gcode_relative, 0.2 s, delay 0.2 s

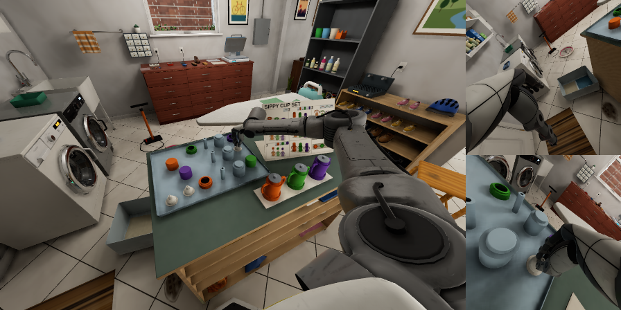R 767 -396 43, 0 0 -100, 98 21 0, 5, tips 17 40 135, 26 60 135, 7 62 136, -11 44 65. L 425 524 251, 0 0 -100, -100 0 0, 104, tips 9 10 133, 25 -112 135, 6 -113 135, -11 -113 131. Base. Head -27 40. Camera 130 -38 576, 68 -35 -65, -45 -89 0

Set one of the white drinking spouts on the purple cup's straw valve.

T1 G91 G1 X-1.7 Y-1.0 Z10.1 A0.0 B0.0 C0.0 S0.0
T2 G91 G1 X0.4 Y0.1 Z-0.2
